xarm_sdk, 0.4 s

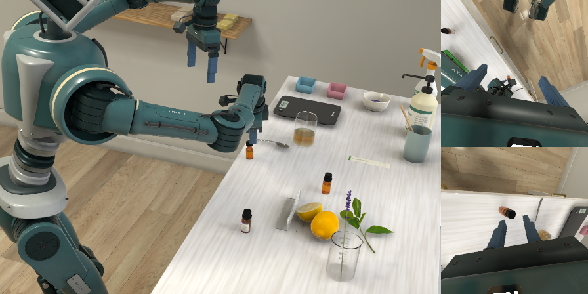R 605 -33 85, 27 31 -91, 36 84 39, 36. L 415 -35 313, 0 0 -100, 0 100 0, 110. Camera -399 -1580 994, 44 77 -46, 88 -46 8
right.set_servo_cartesian([604.8, -32.5, 85.3, 156.7, 6.9, 153.8])
right.set_gripper_position(277)
left.set_servo_cartesian([414.8, -34.7, 313.3, 179.9, 0.0, -180.0])
left.set_gripper_position(850)

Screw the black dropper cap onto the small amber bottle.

right.set_servo_cartesian([604.4, -32.9, 92.7, 176.0, 4.7, 189.6])
